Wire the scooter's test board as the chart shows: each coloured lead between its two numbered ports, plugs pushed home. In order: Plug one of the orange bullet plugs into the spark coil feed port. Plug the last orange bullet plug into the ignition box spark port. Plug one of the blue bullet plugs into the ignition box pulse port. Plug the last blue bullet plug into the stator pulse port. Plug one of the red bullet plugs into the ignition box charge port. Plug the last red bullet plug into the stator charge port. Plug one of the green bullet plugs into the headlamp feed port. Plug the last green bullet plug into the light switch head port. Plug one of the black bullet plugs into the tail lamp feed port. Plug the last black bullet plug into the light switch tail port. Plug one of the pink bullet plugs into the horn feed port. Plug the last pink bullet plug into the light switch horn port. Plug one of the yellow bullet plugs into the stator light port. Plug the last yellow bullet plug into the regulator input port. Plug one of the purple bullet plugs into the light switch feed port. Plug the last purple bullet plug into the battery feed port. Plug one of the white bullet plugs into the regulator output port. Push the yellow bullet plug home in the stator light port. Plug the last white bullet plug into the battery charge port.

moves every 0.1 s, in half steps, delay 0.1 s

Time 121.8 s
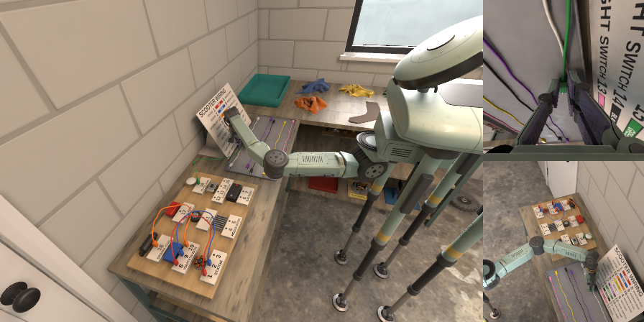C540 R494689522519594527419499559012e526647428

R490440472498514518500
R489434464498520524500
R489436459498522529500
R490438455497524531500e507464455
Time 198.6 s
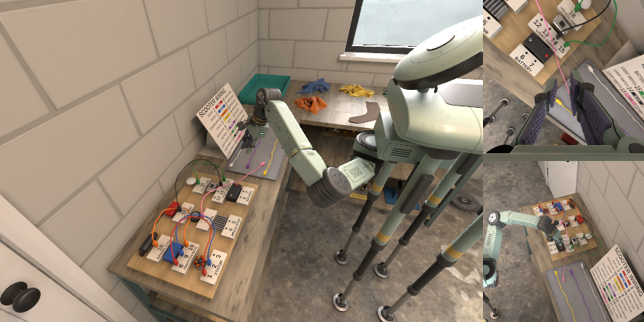C540 R500642452473596511457478588020e551618370

R537544572509482467500e457518546
R534556564509482467500
R530566557511482466500
R528574552511482466500
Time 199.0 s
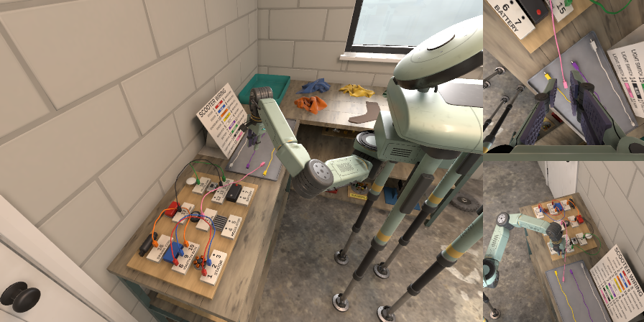C540 R508652466494599515442485580020e543623379

R526576546510482469500
R524578542510482469500
R520576537509484471500
R516566530507488478500
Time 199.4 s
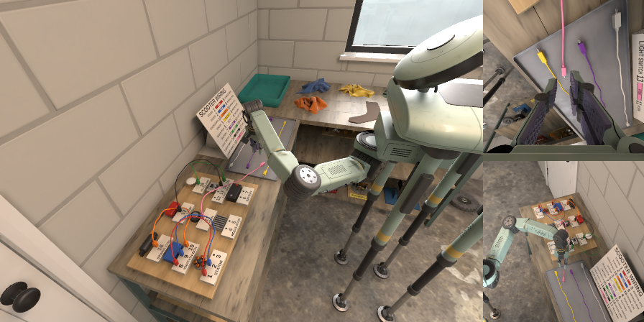C540 R513668475514597522429494571020e538633382

R514558527505492485500
R509538518504496492500
R506524511
hold
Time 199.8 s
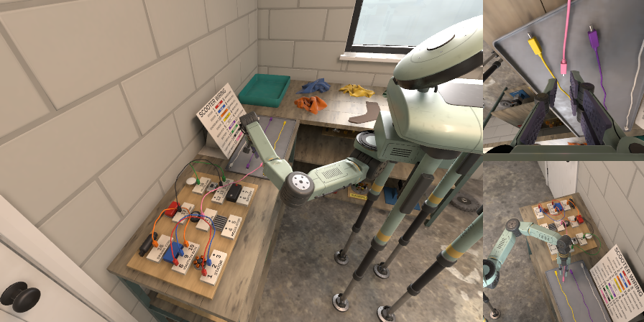C540 R516678480523594526426500567020e536639383

R501502502500500500500
hold
hold
R500512500
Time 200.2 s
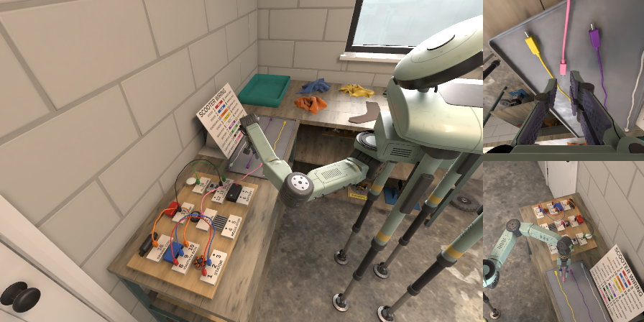C540 R516679481523594526426500567020e536639383

R499526498500502500500
R499542498500504500500e498526501
R500548500500504500500e498530501
R500542500e498524501
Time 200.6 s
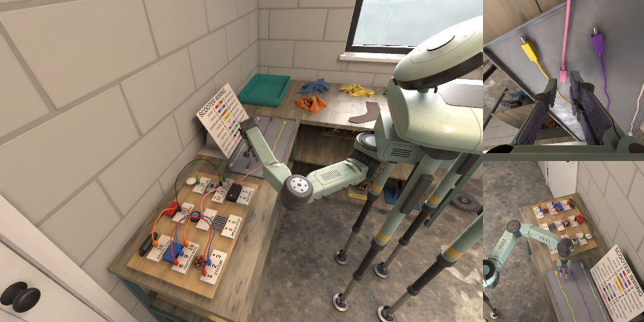C540 R516685480523594525427500568020e536642383

R500530500e499518498
R500520500
R500514500
hold
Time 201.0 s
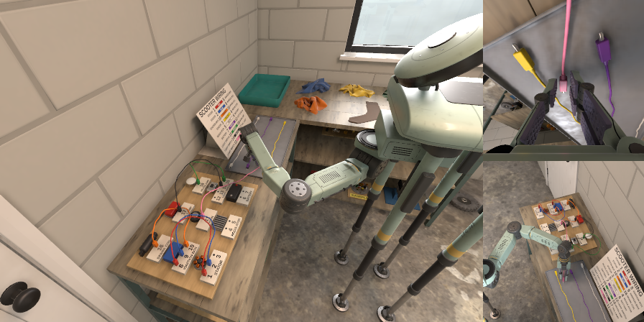C540 R516691481523594525427500568020e536646383

hold
R500500500498500501487
hold
hold
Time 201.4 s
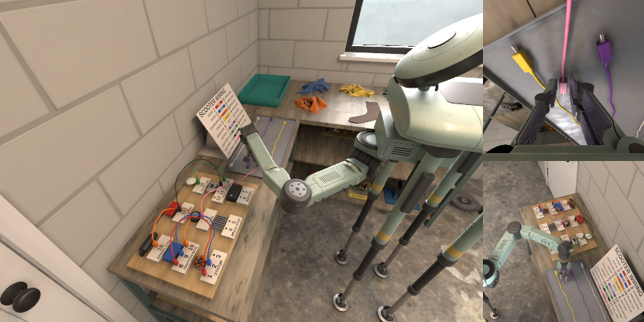C540 R516691481523594525427500568017e536647383

hold
hold
hold
hold
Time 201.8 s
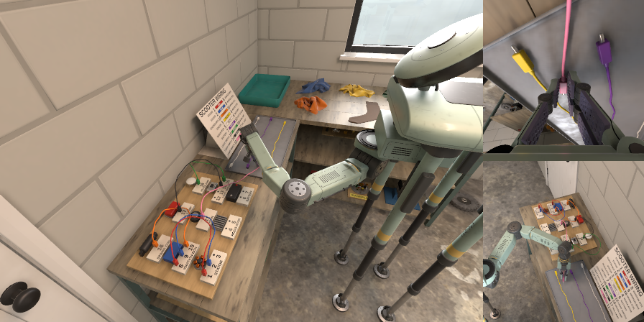C540 R516691481523594525427500568012e536646383

hold
R497486497501502502500
R495470491500504504500
R490446485500508511500
R485432482501514519500
R483422477499520526500
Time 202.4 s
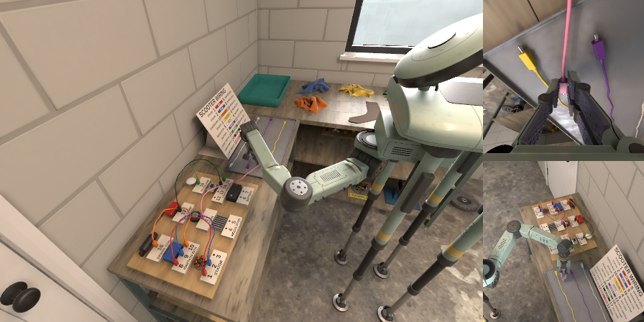C540 R514684479519595524430496571012e537641381

R482420475498522530500
R479420473498524535500
R479424473498522535500
R479424472497524533500e520466480
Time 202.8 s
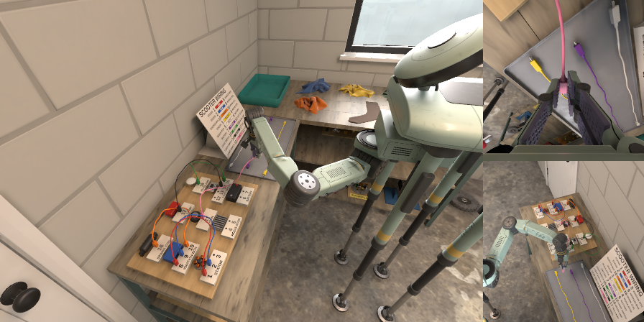C540 R510667473500598521445482582012e541630378

R480426469499524532500
R477430468499522532500
R477432466499522532500
R471434462498524535500
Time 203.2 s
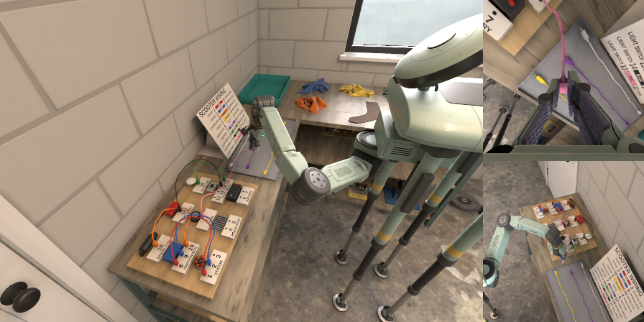C540 R506652467481596522464472589012e546625373

R469438456498524535500
R465448451497522533500
R461456446499522532500
R456466444500524534500
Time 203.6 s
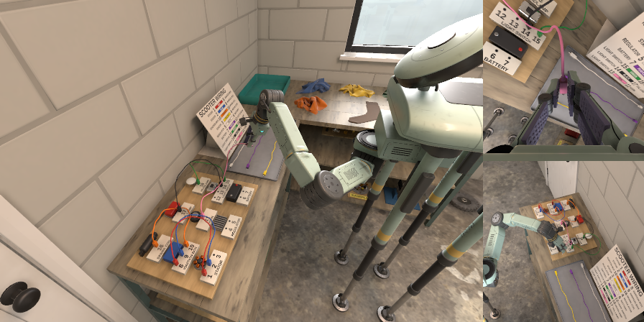C540 R499640458463589525487468594012e552625365

R454474440500524534500
R453482436500524534500
R452490435500522534500
R452500433498522535500
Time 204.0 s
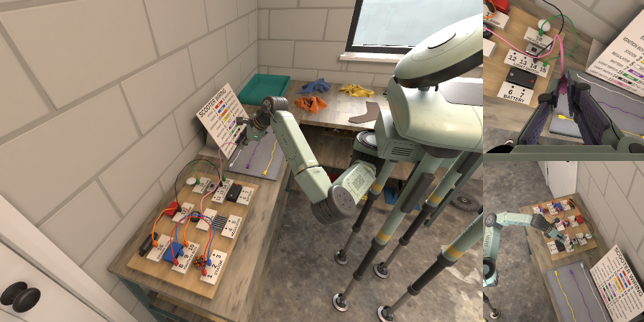C540 R491636447449580532508467594012e558631357

R453510436498524535500
R454520440497524533500
R457532441499522532500
R462548448500522534500
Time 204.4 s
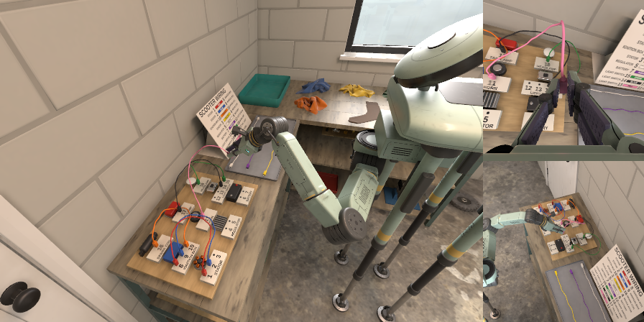C540 R480638432436565542534475591012e568651348

R469560456500524534500
R480572469500524534500
R488580479497522533500
R492584490497522533500
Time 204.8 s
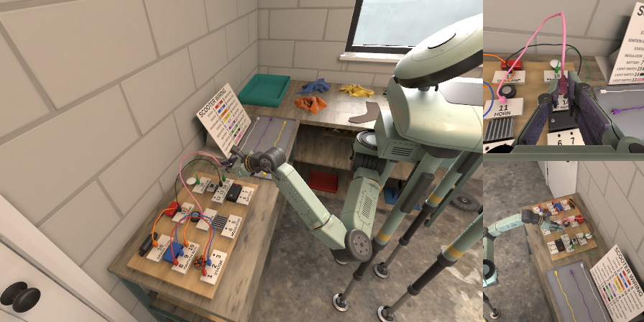C540 R475651424431549553553485583012e578675348

R493588498498522530500
R486586509501518525500
R481578518500512517500
R473564525499506509500
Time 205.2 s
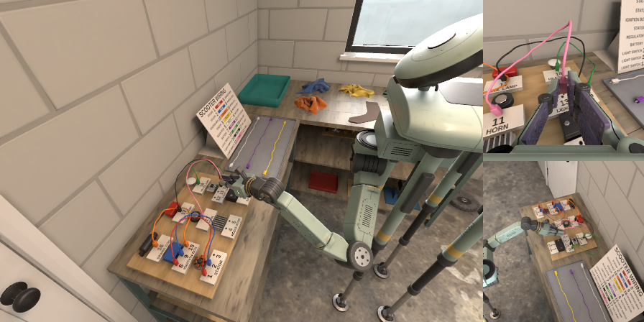C540 R472668424430535563566498575012e585695354

R470544528
R473526525498500501500
R483512517
R490504508
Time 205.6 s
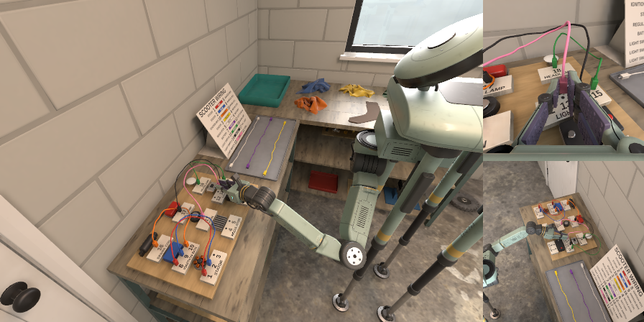C540 R467677429430534563567500574012e582698358

hold
hold
hold
hold
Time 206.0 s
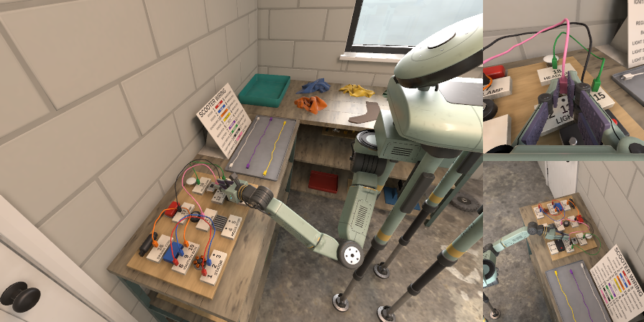C540 R466677430430534563567500574012e582697358

R502508499501500502500
R503516497
R503522497501500502500
R501522497
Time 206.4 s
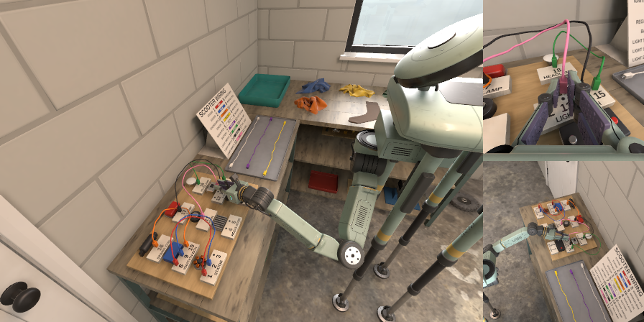C540 R466679430430533563567501574012e584700358

R500522500
R499524503
R499528503
R498532501
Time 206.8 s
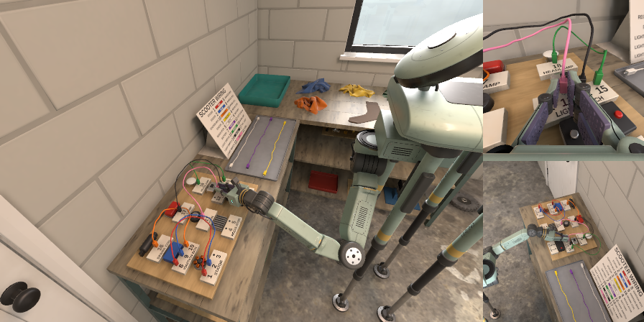C540 R466682429429531564567501574012e585703360

R498530501
R496518501
R497508503
R498498501
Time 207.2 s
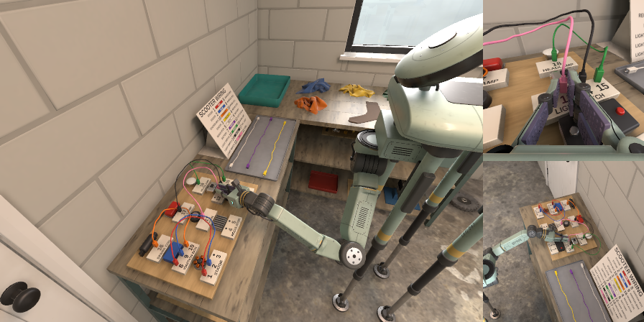C540 R467683429429531564567501574012e586703360

R498496501
hold
hold
hold
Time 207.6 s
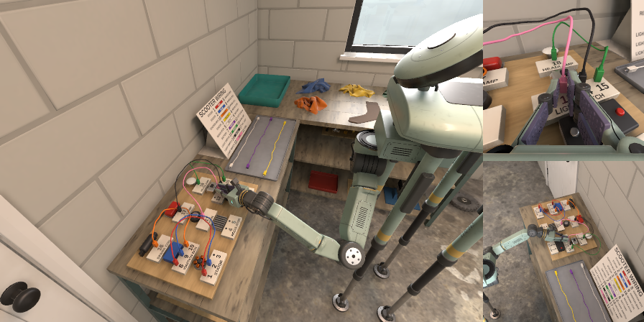C540 R466683429430533563567501574012e585702359

R500498500501500502510
R500498500501500502508
hold
hold
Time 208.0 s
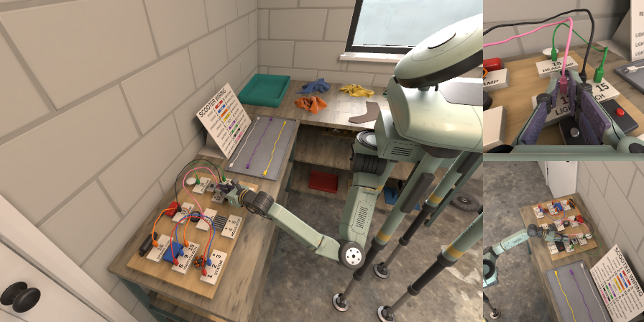C540 R466683429430533564567501574020e585702359

hold
hold
R498498501
R495492504
R496490506
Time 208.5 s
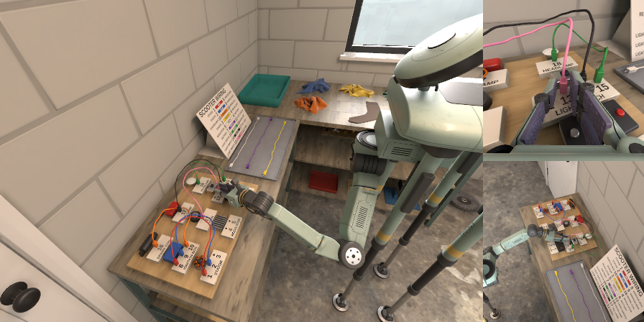C540 R466682430430532564567501574020e584701359

R497496503
hold
R498500501500500500487
hold
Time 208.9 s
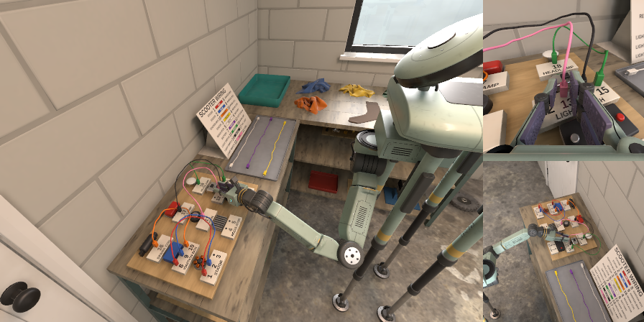C540 R465682430430533564567501574019e583701359

R500500500
hold
hold
hold
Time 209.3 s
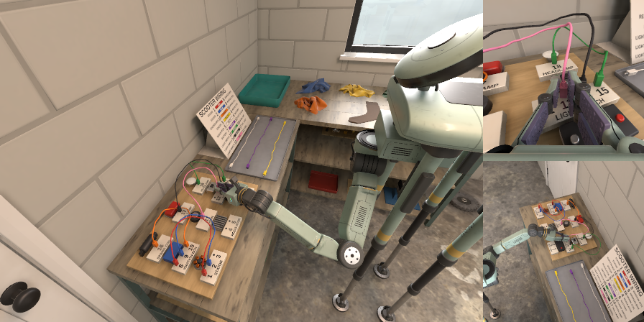C540 R465681430430532564567501574012e583701359

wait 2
R500510500497500499500
R498516501497500497500
R498518501
R498516501
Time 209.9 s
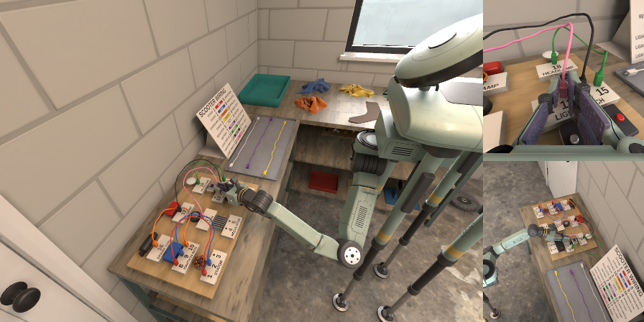C540 R466682430430532564567501574012e583701360

R498508501
R498498501
R500496500
hold
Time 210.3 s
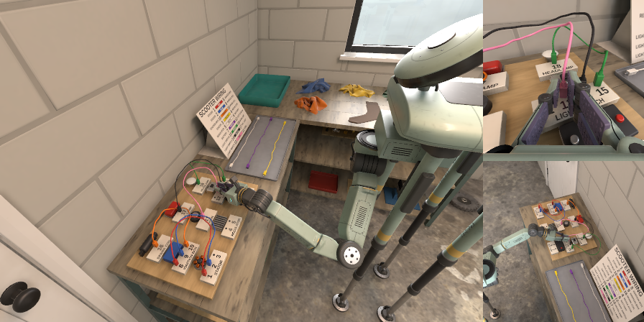C540 R465681430431534563568501574012e583700359

hold
hold
R500498500500500500510
R500500500500500500508
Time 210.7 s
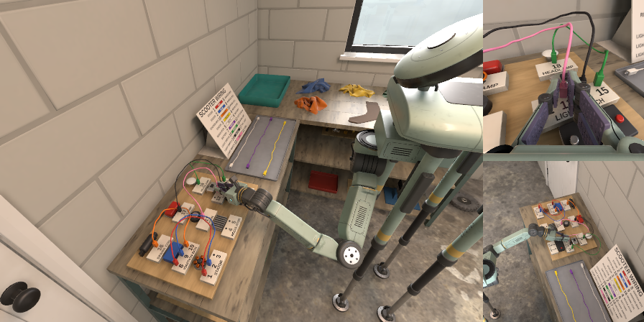C540 R465681430430534563567501574012e583700359

hold
R500504500
hold
hold
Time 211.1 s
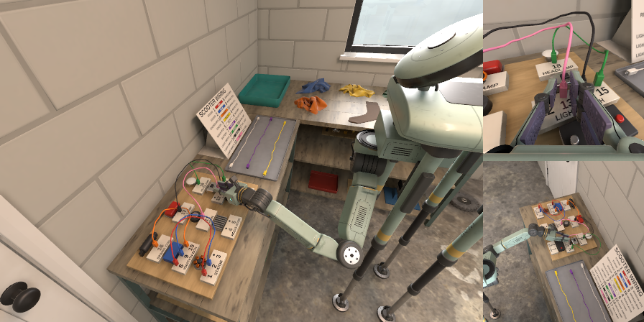C540 R465682430430534563567501574020e583700359

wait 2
R509496490
R523488481
R539472468
R550456462
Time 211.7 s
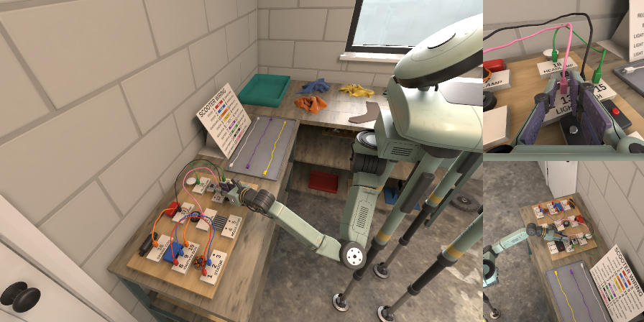C540 R470679427430534563567501574020e586700357

R552438468496502500500
R542424482491506499500
R530422500482512496500
R521424509475516495500
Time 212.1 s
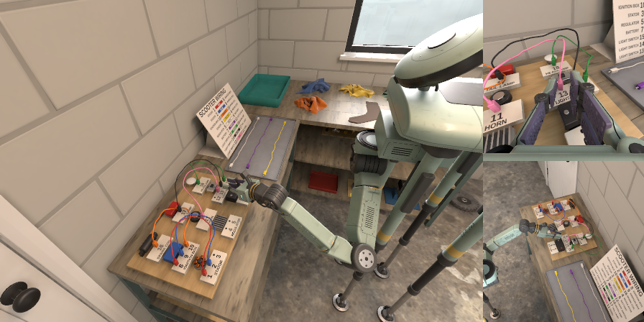C540 R479665423433539563570505571020e588690350

R517430517470518494500
R518434519467520493500
R522438524467520491500
R526442529467520493500
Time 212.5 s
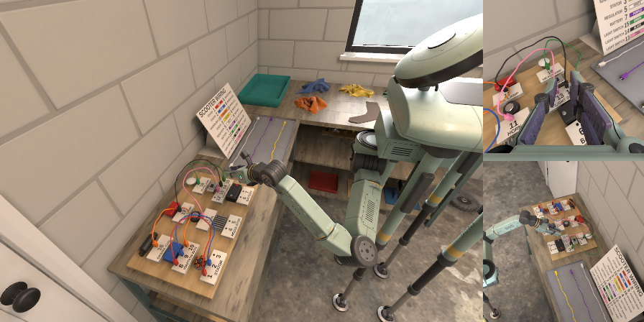C540 R482653426442554561578515560020e580673346

R530450534467520493500
R534460539467520493500
R538466544467520493500
R541476547467518493500
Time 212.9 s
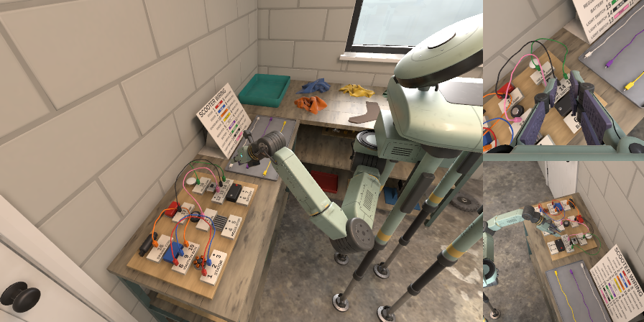C540 R489642434455572552588524542020e569648348

R544484550467520491500
R545492552467520491500
R545498554467520491500
R547504551466520494500
